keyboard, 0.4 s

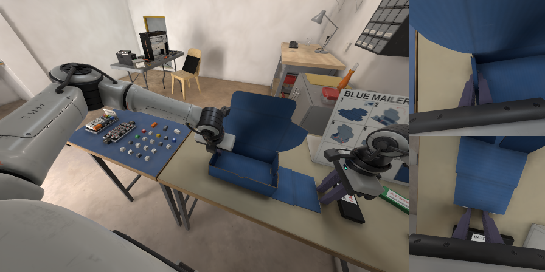R 405 460 211, 0 100 0, 31 0 95, 30. L 59 442 389, 17 90 40, 92 0 -39, 9. Base. Camera 472, 0 67 74, 100 0 0

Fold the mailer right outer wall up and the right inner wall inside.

R> a6 r2 w1 i4 l1 L> x5
